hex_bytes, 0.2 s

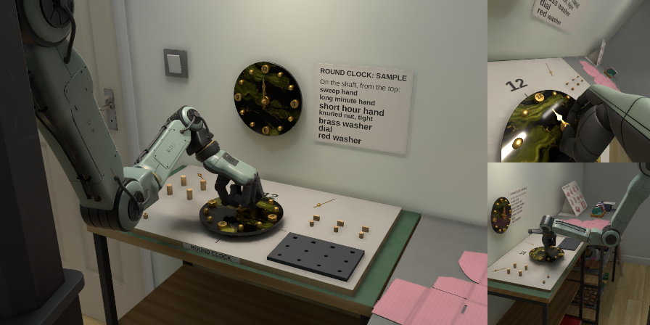R -20 612 1195, 4 100 -1, 97 -4 -26, 0, tips 22 42 129, 25 67 131, 8 54 77, -14 51 68. Base. Camera 1517, -1 38 93, 100 2 0

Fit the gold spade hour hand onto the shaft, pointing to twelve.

804800809800800800FFF8008008007FC7F27FE800800800800800800800800800
